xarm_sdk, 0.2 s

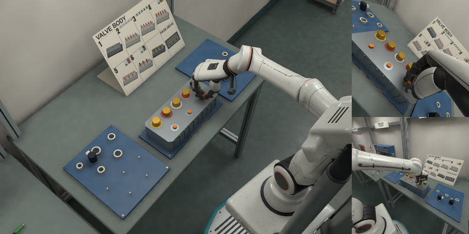R 525 -1 101, 6 -4 -100, 90 44 3, 6, tips 21 52 176, 33 77 178, 9 81 178, -15 60 82, -31 59 74. Base. Camera -111 679 1224, 45 -38 -81, -64 -77 0
arm.set_servo_cartesian([525.4, -0.9, 101.5, 178.0, 3.4, 116.1])
arm.set_gripper_position(35)
arm.move_thumb(21.4, 52.3, 176.3)
arm.move_index(33.5, 77.4, 178.1)
arm.move_middle(8.8, 81.1, 178.1)
arm.move_ring(-14.5, 59.5, 81.7)
arm.move_little(-30.8, 58.6, 73.9)
base.move(0.0, 0.0, 0.0)

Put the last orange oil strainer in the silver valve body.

arm.set_servo_cartesian([525.9, -0.5, 96.8, 178.0, 3.4, 116.1])
arm.set_gripper_position(0)
arm.move_thumb(22.4, 58.1, 174.5)
arm.move_index(33.5, 75.4, 178.1)
arm.move_middle(8.7, 77.5, 176.7)
arm.move_ring(-14.8, 59.9, 81.6)
arm.move_little(-30.2, 58.6, 73.8)
base.move(-0.1, -0.1, 0.0)
